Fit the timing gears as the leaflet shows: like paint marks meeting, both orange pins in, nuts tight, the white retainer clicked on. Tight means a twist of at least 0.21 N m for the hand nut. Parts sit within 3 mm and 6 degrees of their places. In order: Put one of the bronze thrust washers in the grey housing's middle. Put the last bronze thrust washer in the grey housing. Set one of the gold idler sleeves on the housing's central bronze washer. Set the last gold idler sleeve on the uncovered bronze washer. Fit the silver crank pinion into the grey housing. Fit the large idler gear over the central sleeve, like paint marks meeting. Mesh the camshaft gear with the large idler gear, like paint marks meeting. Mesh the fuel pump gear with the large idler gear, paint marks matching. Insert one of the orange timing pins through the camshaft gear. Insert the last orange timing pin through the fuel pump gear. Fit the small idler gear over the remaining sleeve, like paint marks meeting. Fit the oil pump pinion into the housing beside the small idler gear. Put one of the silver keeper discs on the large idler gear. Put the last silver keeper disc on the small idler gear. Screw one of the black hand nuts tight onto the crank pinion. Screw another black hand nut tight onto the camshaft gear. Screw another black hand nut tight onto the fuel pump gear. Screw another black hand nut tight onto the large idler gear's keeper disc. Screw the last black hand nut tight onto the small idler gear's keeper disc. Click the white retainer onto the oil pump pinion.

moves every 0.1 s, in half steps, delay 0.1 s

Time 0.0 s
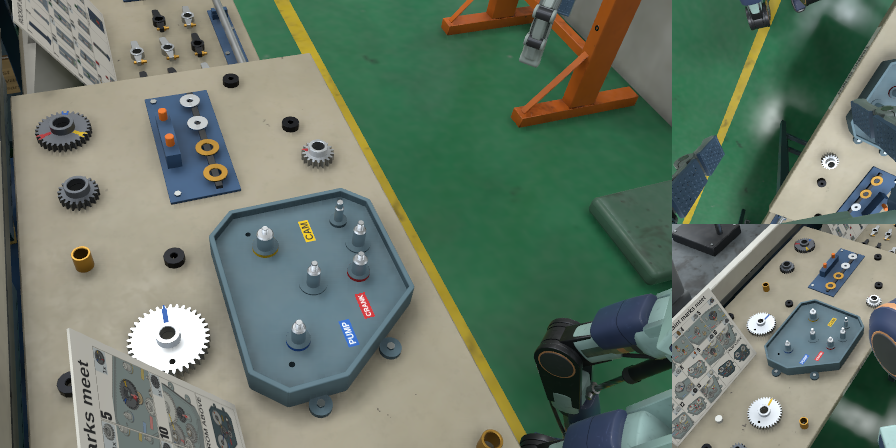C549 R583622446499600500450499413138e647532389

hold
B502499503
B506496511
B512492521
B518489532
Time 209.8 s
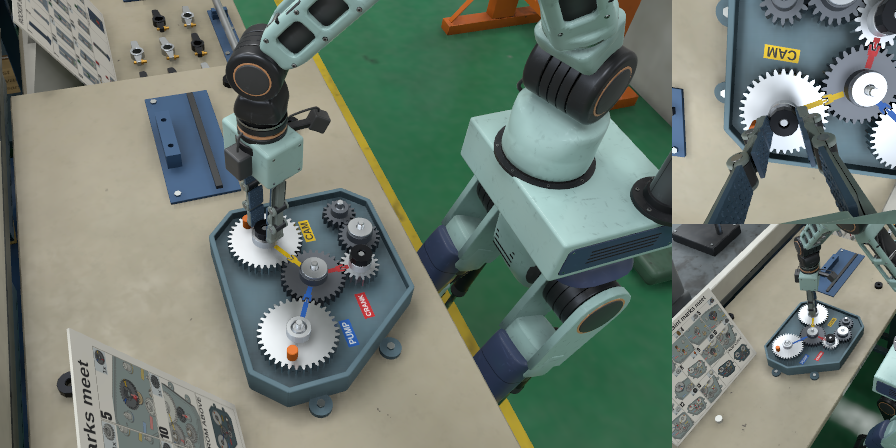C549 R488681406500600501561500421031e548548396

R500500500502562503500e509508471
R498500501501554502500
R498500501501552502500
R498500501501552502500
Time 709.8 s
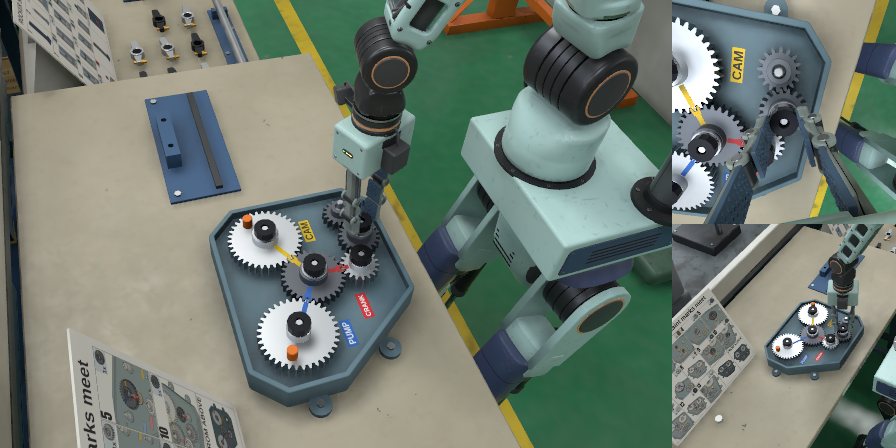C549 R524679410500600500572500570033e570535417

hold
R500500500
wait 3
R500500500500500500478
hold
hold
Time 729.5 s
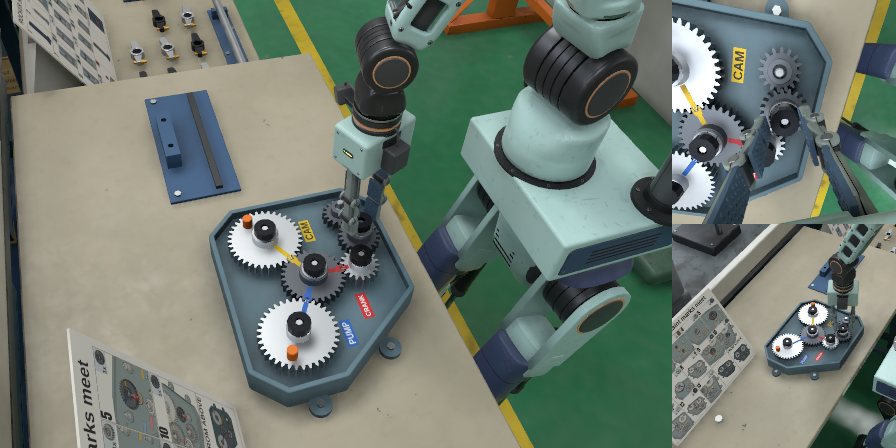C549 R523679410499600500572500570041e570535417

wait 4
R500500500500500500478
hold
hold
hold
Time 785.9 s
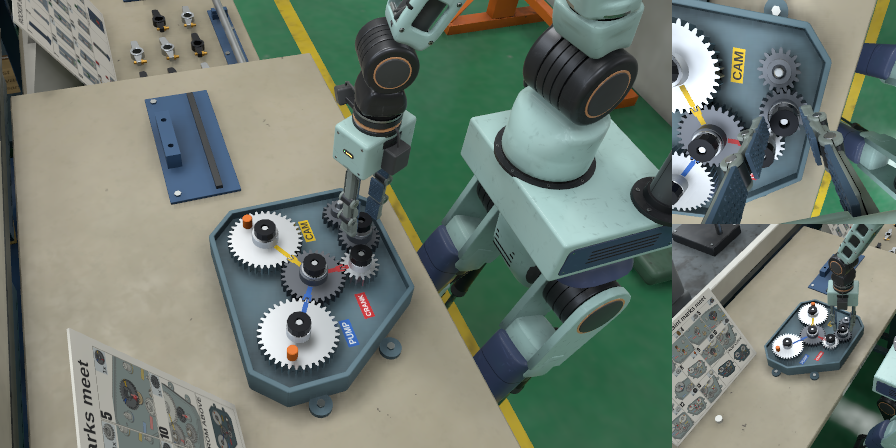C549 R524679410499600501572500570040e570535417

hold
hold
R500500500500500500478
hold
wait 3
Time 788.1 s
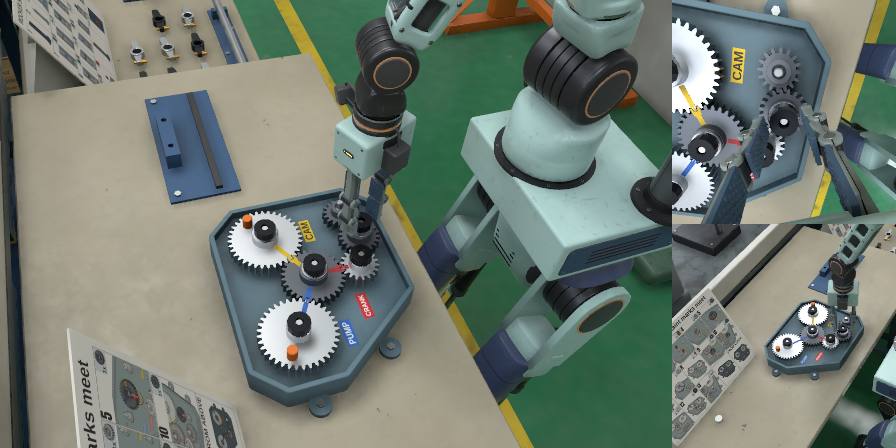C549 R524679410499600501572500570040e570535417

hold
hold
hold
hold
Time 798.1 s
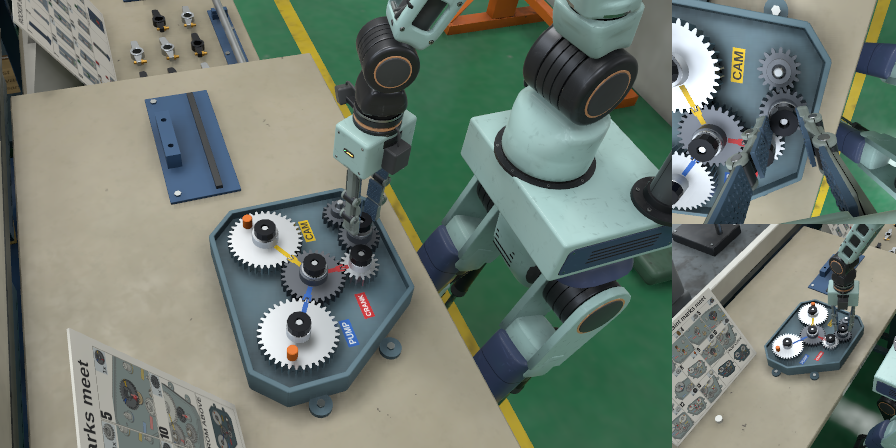C549 R524679410499600500572501569032e570535417

hold
hold
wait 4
R499500498500500500515
R499500498500500500509
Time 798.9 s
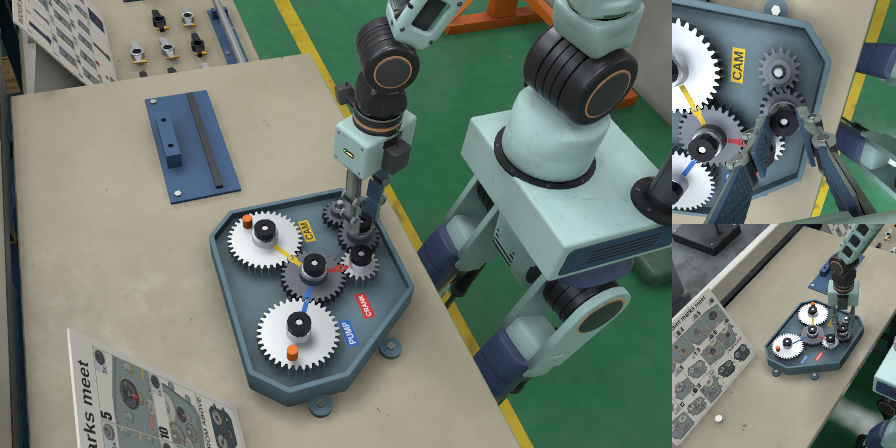C549 R524679410499600500572500569031e570535417

R500500500
hold
hold
hold
hold
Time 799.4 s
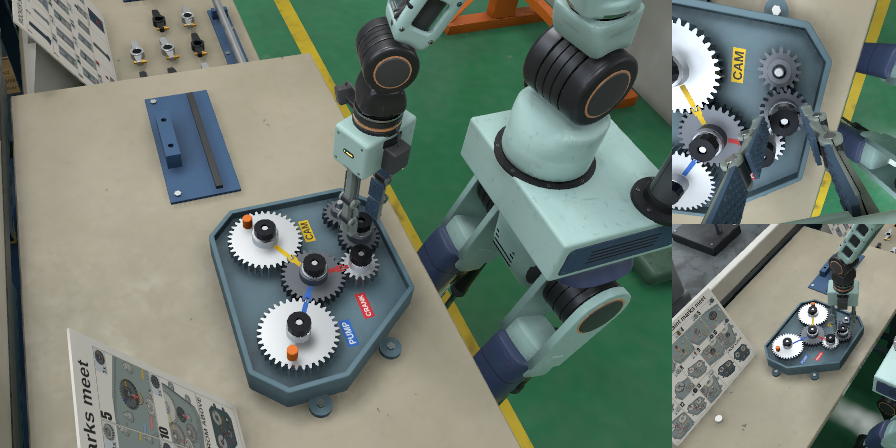C549 R524679410499600500572500569040e570535417

hold
R500500500500500500478
hold
hold
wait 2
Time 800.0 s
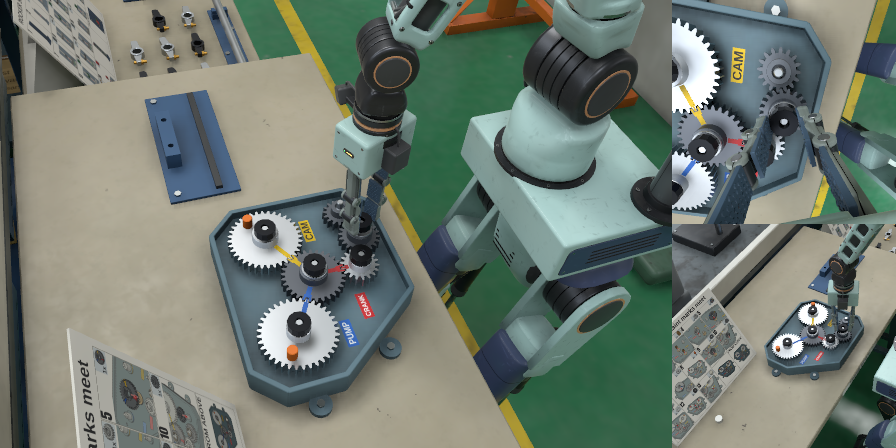C549 R524679410499600500572500569032e570535417

hold
hold
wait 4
R499500498500500500515
R499500498500500500509
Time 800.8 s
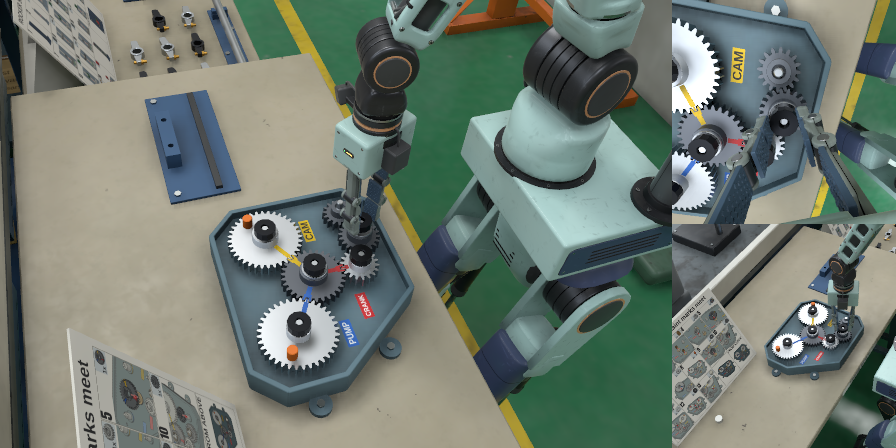C549 R524679410499600500572500569031e570535417

R500500500
hold
hold
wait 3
R500500500500500500478
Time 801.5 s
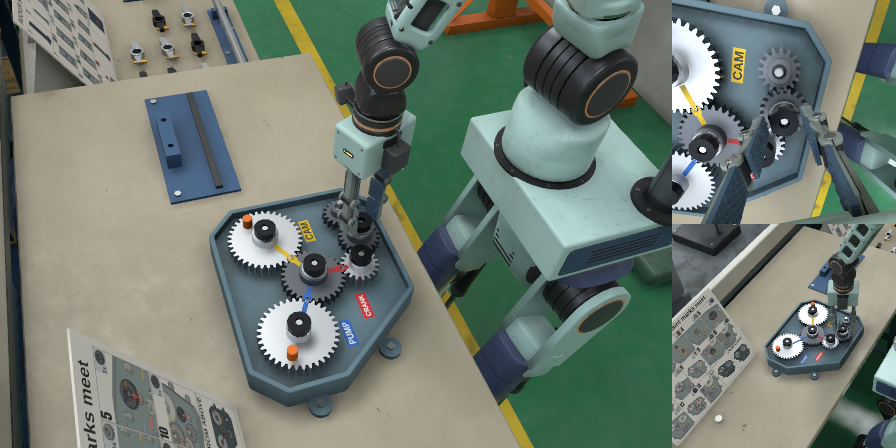C549 R524679410499600500572500569040e570535417

hold
hold
hold
hold
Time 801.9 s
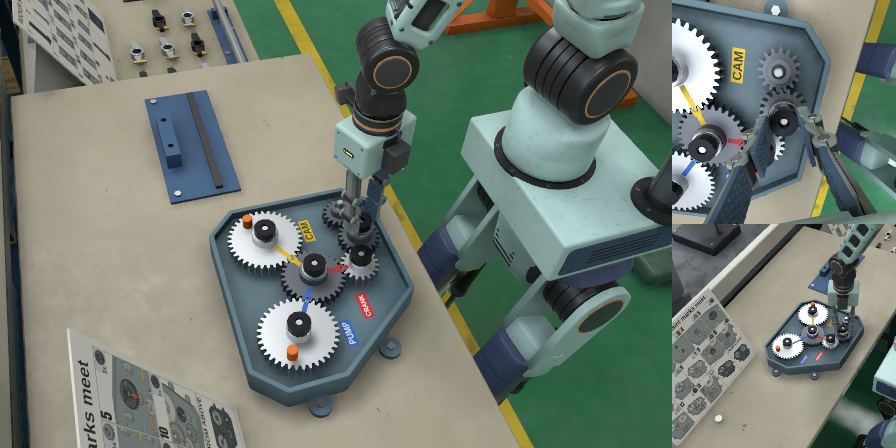C549 R524679410499600500572500569032e570535417

hold
hold
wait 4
R499500498500500500515
R499500498500500500509
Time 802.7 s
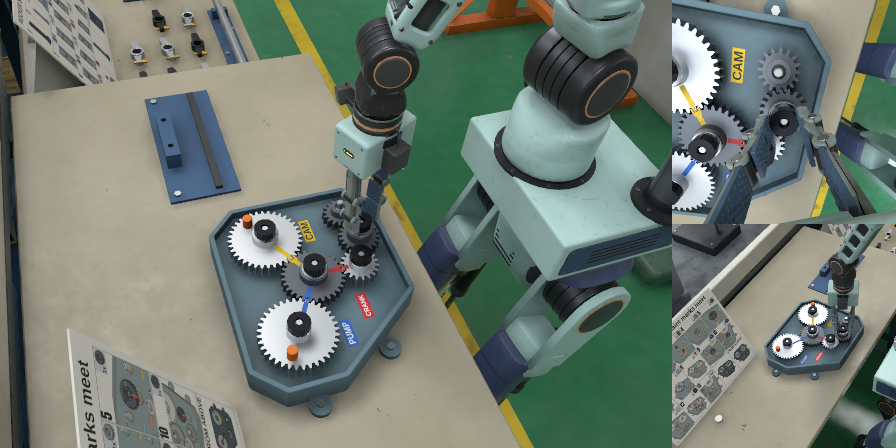C549 R524679410499600500572500569031e570535417

R500500500
hold
hold
hold
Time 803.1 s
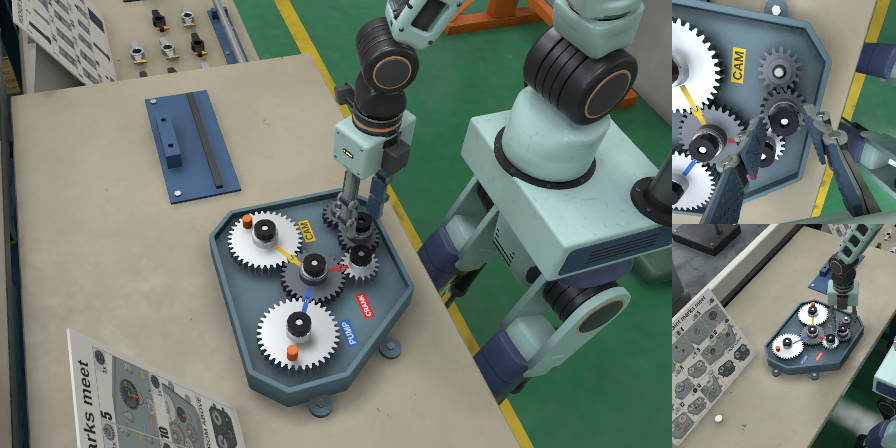C549 R524679410499600500572500569046e570535417

hold
hold
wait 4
R500500500500500500478
hold
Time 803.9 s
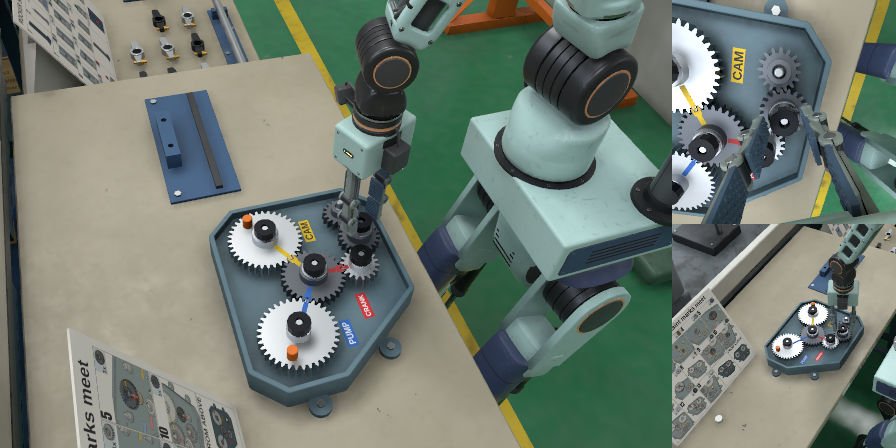C549 R524679410499600500572500569040e570535417

hold
hold
hold
hold
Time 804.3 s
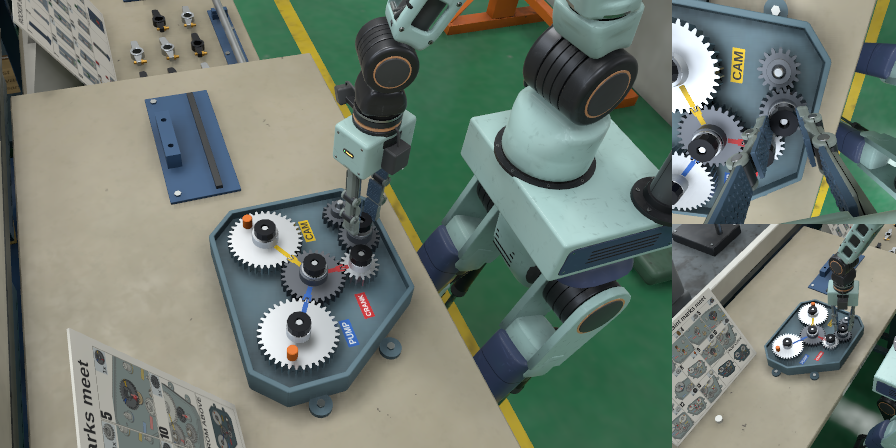C549 R524679410499600500572500569032e570535417

hold
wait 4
R499500498500500500515
R499500498500500500509
hold
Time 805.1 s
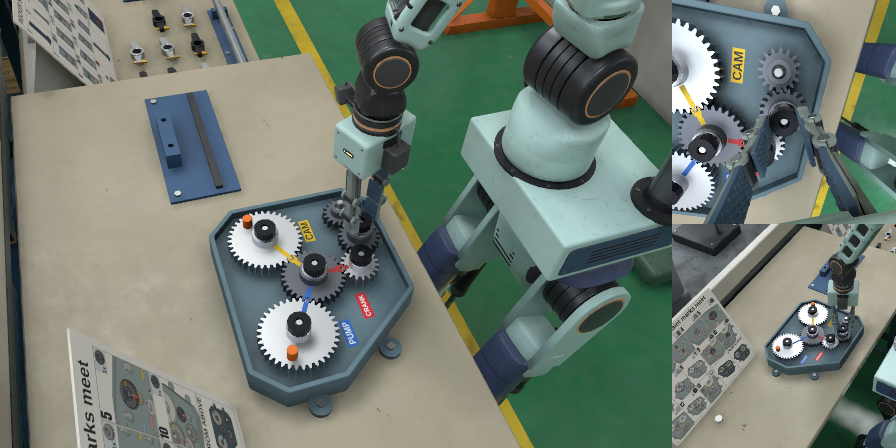C549 R524679410499600500572500569035e570535417

hold
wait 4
R501500502500500500478
hold
R500500500
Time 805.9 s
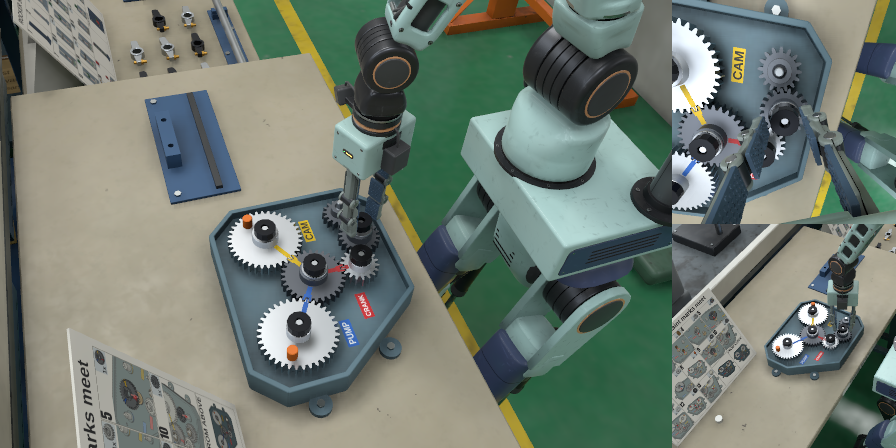C549 R524679410499600500572500569039e570535417

hold
hold
hold
hold
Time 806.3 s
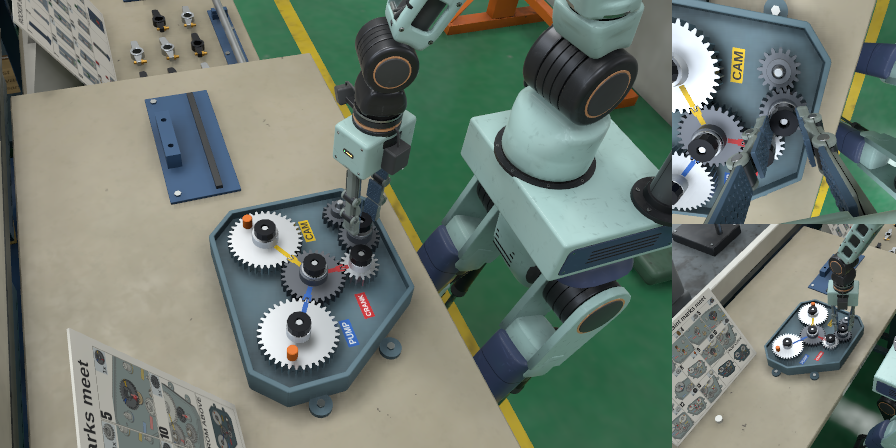C549 R524679410499600500572500569031e570535417

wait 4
R500500500500500500514
R500500500500500500509
hold
R500500500
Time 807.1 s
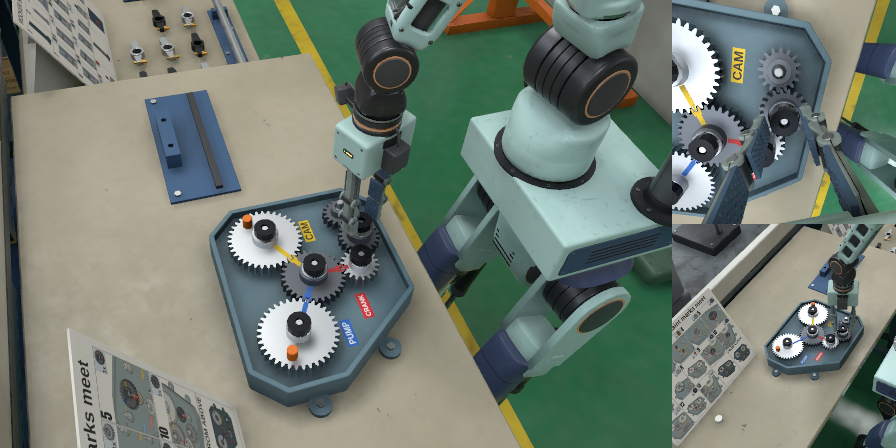C549 R524679410499600500572500569041e570535417

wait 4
R500500500500500500478
hold
hold
hold
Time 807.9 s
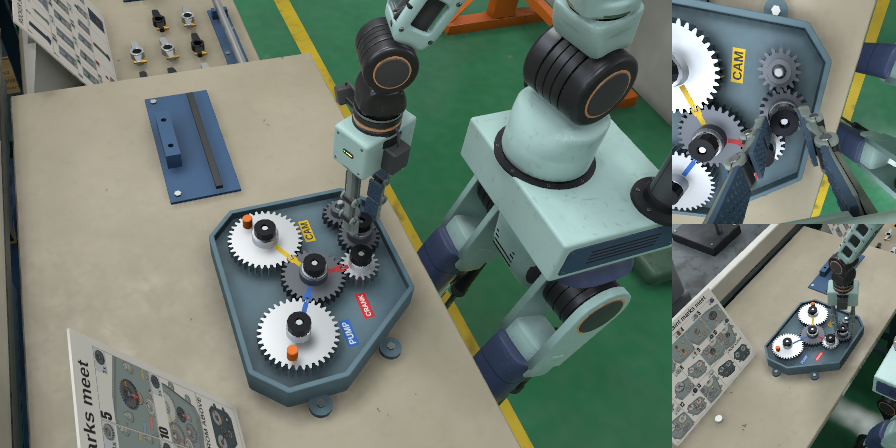C549 R524679410500600500572500569032e570535417

hold
hold
hold
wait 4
R500500500500500500515
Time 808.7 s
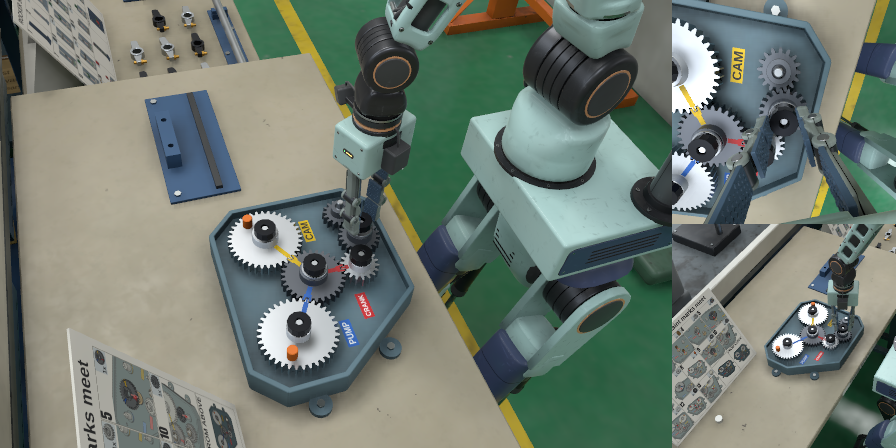C549 R524679410500600500572500569031e570535417

R500500500500500500509
hold
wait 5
R500500500500500500478
hold
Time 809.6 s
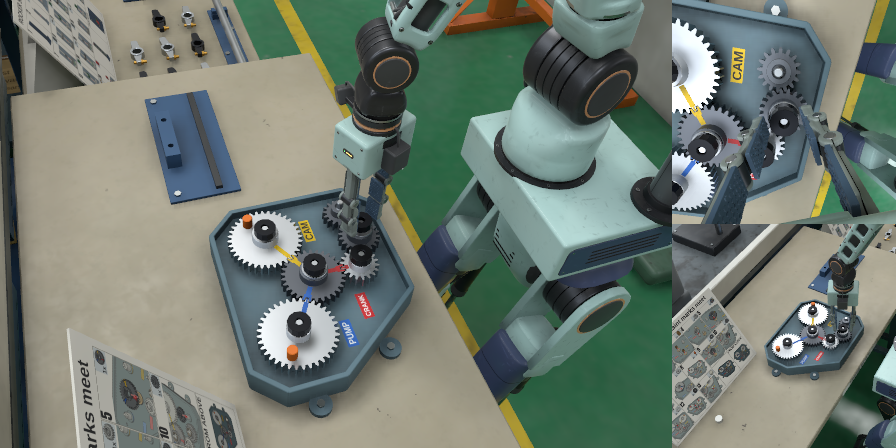C549 R524679410500600500572500569040e570535417

hold
hold
hold
hold
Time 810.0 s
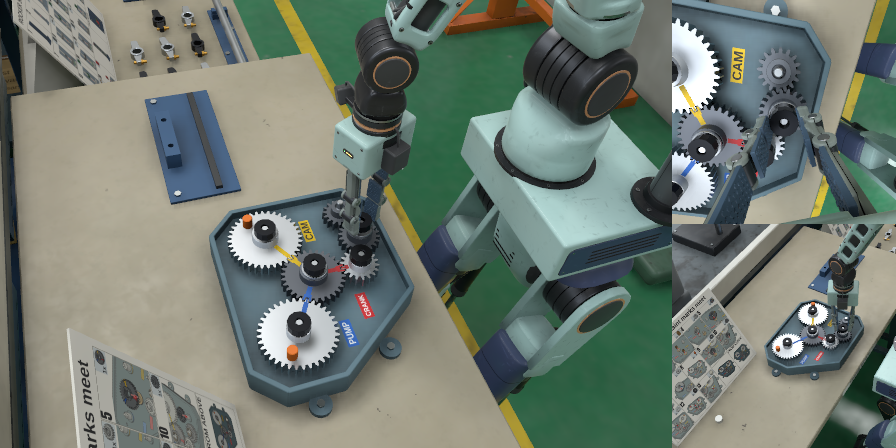C549 R524679410500600500572500569032e570535417

hold
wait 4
R500500500500500500514
R500500500500500500509
hold
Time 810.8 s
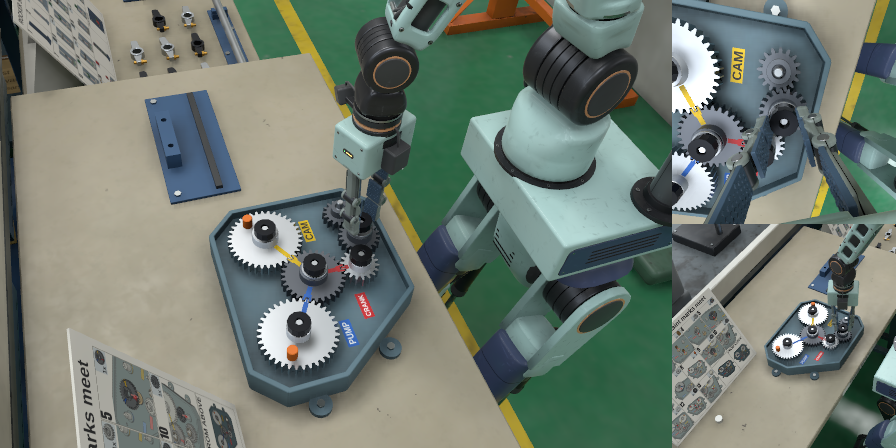C549 R524679410500600500572500569032e570535417

hold
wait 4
R500500500500500500478
hold
hold
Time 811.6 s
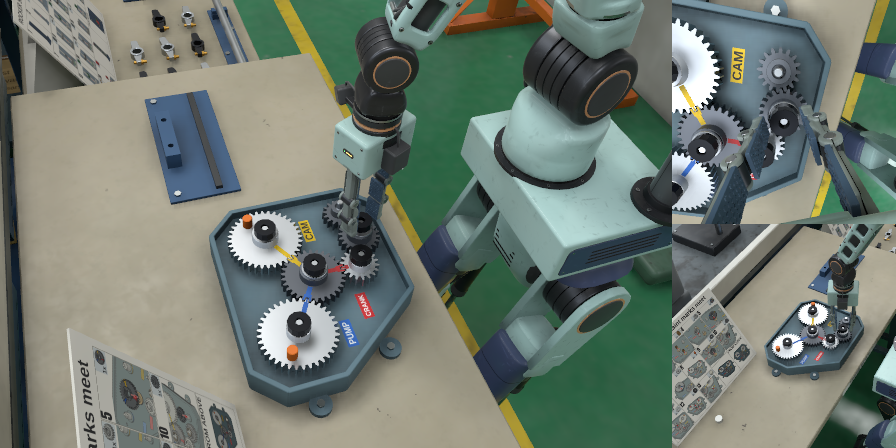C549 R524679410500600500572500569040e570535417

hold
hold
hold
hold
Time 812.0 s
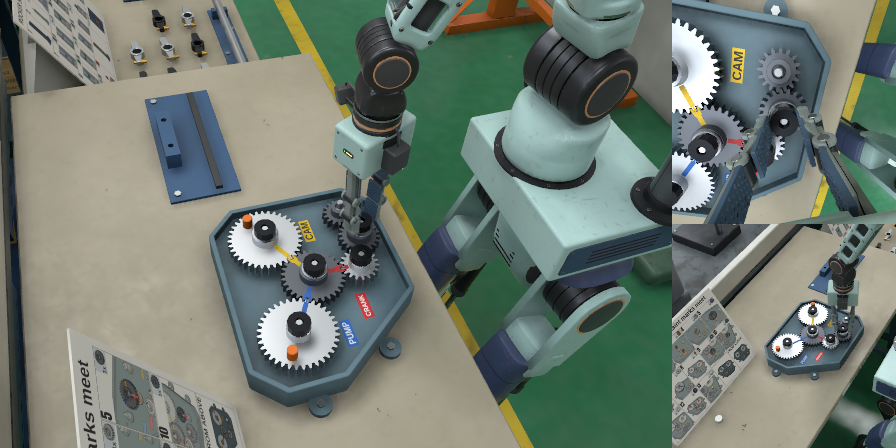C549 R524679410500600500572500569031e570535417

hold
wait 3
R500500500500500500515
R500500500500500500509
hold
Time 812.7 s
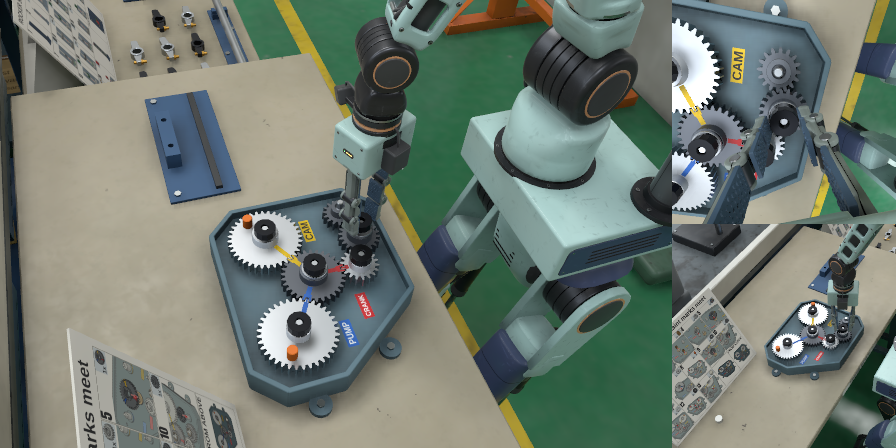C549 R524679410500600500572500569039e570535417

hold
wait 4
R499500498500500500478
hold
R500500500
